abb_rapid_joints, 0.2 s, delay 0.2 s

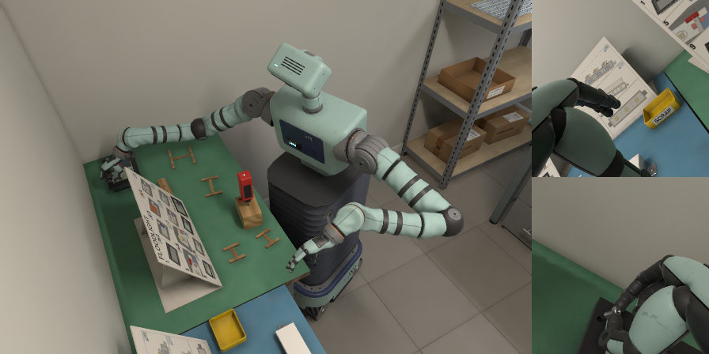R joints 34 51 17 72 62 -78 41, 597 -571 55, 21 16 -97, 84 -53 10, 0, tips 15 29 90, 16 47 91, 5 36 57. L joints 9 77 1 142 51 -60 68, 464 266 149, 43 -12 -89, -86 23 -45, 81, tips 13 10 103, 18 -89 104, 3 -89 105. Torso joints 186. Base. Camera 985 637 1165, -51 -48 -71, -66 75 -4
T_ROB_R: MoveAbsJ [33.5,50.8,17.3,72.0,61.8,-77.5,41.5], vmax, fine, tool0;
T_ROB_R: g_MoveTo 0.4;
T_ROB_R: Set_thumb [15.0,28.6,90.1];
T_ROB_R: Set_index [15.5,46.7,91.4];
T_ROB_R: Set_middle [5.0,36.5,57.4];
T_ROB_L: MoveAbsJ [9.1,76.9,0.7,141.6,50.9,-59.5,67.5], vmax, fine, tool0;
T_ROB_L: g_MoveTo 80.6;
T_ROB_L: Set_thumb [12.8,10.3,103.3];
T_ROB_L: Set_index [17.8,-89.0,104.3];
T_ROB_L: Set_middle [3.4,-89.5,105.3];
Set_torso [185.6];
Set_base [0.0,0.0,0.0];

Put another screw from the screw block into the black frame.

T_ROB_R: MoveAbsJ [33.0,50.5,17.3,72.2,61.2,-76.6,41.3], vmax, fine, tool0;
T_ROB_R: g_MoveTo 0.0;
T_ROB_R: Set_thumb [15.3,30.2,89.6];
T_ROB_R: Set_index [15.4,45.0,90.5];
T_ROB_R: Set_middle [4.9,36.5,57.3];
T_ROB_L: MoveAbsJ [9.1,76.9,0.7,141.5,50.9,-59.5,67.5], vmax, fine, tool0;
T_ROB_L: Set_thumb [12.7,10.2,103.3];
